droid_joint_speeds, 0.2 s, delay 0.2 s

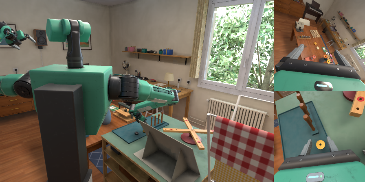R joints 66 44 -103 93 -147 82 127, 608 -367 85, 34 -53 -78, -85 -52 -1, 53. L joints 17 86 39 117 -96 84 52, 468 516 746, 90 0 -44, 19 -89 41, 110. Torso joints 800. Base. Camera -721 -315 786, 96 3 -29, 4 -100 3

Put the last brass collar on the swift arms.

[-0.03, -0.05, 0.00, -0.08, -0.01, -0.01, 0.01, 0.51, 0.00, 0.00, -0.01, -0.01, 0.00, -0.01, -0.01, 0.00, 0.000, 0.000, 0.000, 0.00]
